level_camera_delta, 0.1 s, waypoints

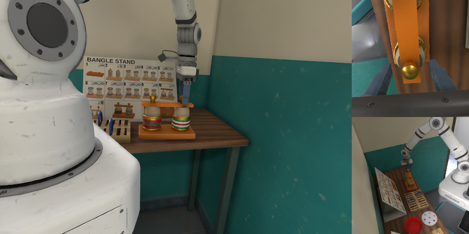R 39 158 690, 0 100 0, -17 0 99, 60. Base. Camera 302, 2 32 95, 100 -7 0

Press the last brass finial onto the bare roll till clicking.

R499490500500500500500 B500500500
